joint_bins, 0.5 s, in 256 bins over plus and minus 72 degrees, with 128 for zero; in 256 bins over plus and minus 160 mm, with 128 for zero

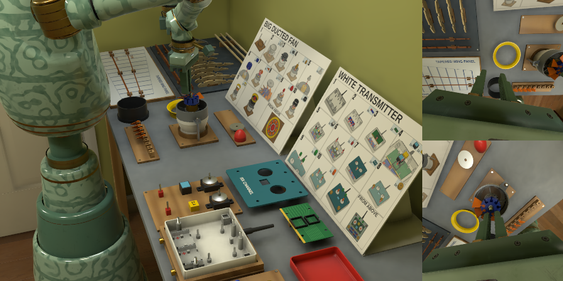R joints 105 14 -126 109 -106 65 -70, 368 -57 154, 0 -1 -100, -59 -81 1, 10. L joints 91 40 -102 115 111 -94 91, 392 150 195, 0 -1 -100, -24 -97 1, 28. Torso joints 445. Base. Camera 1 -1579 859, 24 84 -49, 95 -29 -3

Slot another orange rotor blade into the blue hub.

131 128 126 146 119 125 126 24 128 128 128 128 128 128 128 66 128 128 128 128
